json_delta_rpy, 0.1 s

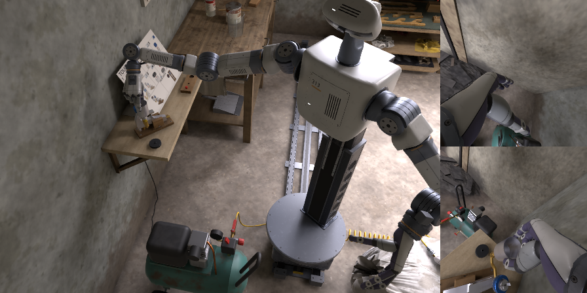R 530 -634 236, 0 0 -100, 66 75 0, 30, tips 15 15 124, 15 76 125, 6 45 62, -10 43 56, -22 42 50. L 493 411 352, 61 -64 -47, -45 -76 46, 96, tips 15 12 123, 21 -106 124, 4 -106 125, -13 -107 122, -28 -104 102. Base. Camera 984 483 1215, -42 -53 -74, -76 65 -3

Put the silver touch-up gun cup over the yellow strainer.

{"right": {"position": {"x": 0.3, "y": 0.3, "z": -1.9}, "grip": 0.15}}
